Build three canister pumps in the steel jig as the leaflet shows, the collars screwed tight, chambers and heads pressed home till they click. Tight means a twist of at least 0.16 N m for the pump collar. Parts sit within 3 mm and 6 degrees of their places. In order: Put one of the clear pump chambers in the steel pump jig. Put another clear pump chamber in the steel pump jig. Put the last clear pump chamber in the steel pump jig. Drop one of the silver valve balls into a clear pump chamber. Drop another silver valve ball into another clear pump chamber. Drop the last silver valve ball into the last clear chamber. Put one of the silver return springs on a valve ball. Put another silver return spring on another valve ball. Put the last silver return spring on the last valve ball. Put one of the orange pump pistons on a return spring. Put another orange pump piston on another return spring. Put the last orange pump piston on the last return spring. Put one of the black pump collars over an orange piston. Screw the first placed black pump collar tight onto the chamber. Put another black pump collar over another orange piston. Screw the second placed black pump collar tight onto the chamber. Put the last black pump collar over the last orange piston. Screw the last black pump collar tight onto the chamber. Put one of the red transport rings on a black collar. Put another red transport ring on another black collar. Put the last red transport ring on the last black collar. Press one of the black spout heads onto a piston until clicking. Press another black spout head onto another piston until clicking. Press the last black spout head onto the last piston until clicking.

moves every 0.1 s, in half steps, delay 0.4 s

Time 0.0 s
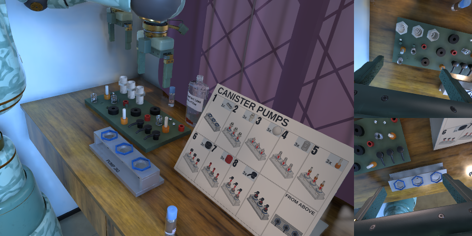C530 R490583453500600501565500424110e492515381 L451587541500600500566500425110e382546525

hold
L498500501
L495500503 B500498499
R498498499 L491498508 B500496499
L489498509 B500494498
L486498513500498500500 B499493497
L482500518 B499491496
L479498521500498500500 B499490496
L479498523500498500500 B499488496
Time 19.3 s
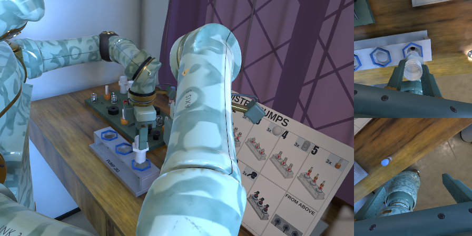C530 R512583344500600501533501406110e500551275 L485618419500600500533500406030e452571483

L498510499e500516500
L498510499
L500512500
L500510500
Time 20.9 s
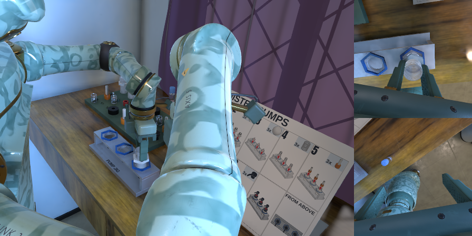C530 R512583344500600501533501406110e500551276 L486628420500600500535500406030e451579483

L498510499
L498512499
L500512500
L498512499
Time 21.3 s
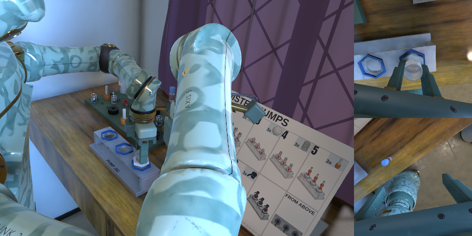C530 R512583344500600501533501406110e500551276 L486631420500600500535500406030e451581483

L498514499
L498518499
L498522499
L499526498
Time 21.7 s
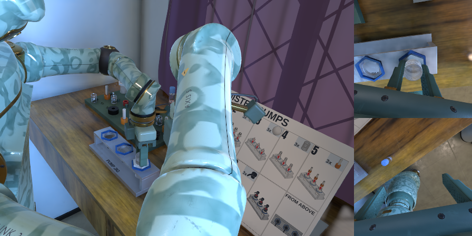C530 R512583344501600501533501406110e500551276 L486633420500600500535500406030e451582483

L500500500500500500500
L500498500499500502500
hold
hold
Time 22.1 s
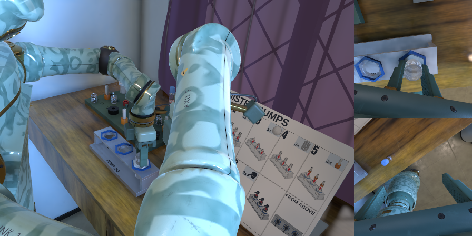C530 R512583344501600501533501406110e500551276 L486633420501600500535500406030e451583483

hold
hold
L499498498500500500516
hold
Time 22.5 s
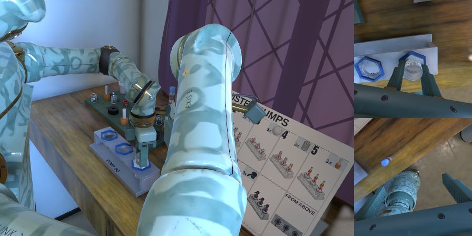C530 R512583344500600501533501406110e500551276 L486634420500600500535500406030e451582483

L499498498498500501500
hold
hold
L500490500
L500476500
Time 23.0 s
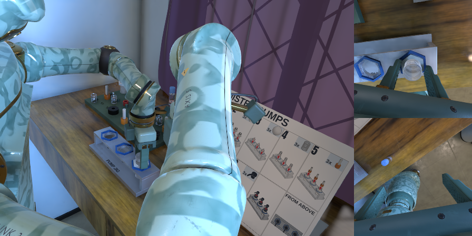C530 R512583344500600501533501406110e500551275 L486633419500600500536500407046e451582483

L498460499
L497450503
L492448533
L485454571e449474547
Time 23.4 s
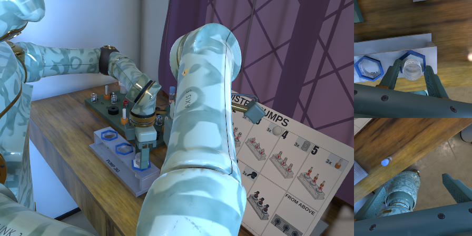C530 R512583344500600501533501406110e500551276 L486632419500600499536499407046e451581483

L478470604e424492561
L475490622e406506564
L472500631e397512559
L471502633502502501500
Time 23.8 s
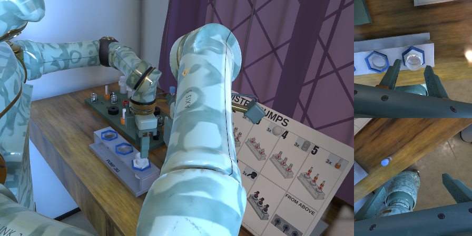C530 R512583344500600501533501406110e500551276 L486623422500600499536499407046e450574485

L469504633
L471504633
L472504631
L472502631
